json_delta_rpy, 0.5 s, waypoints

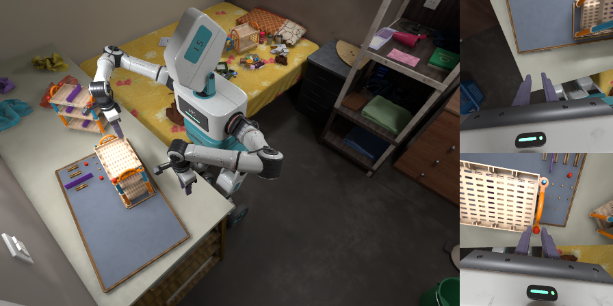R 413 -238 261, 1 0 -100, -16 -99 0, 26. L 379 220 263, 0 0 -100, -15 -99 0, 27. Base. Camera 650 701 1218, -44 -41 -80, -70 71 3

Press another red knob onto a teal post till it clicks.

{"right": {"position": {"x": 1.4, "y": -1.4, "z": 20.0}, "rotation": {"roll": 0.3, "pitch": 0.4, "yaw": 0.0}, "grip": 0.22}, "left": {"position": {"x": 0.0, "y": 0.4, "z": -0.8}}, "base": {"forward": 0.1, "left": 0.1, "turn_left": 0.0}}
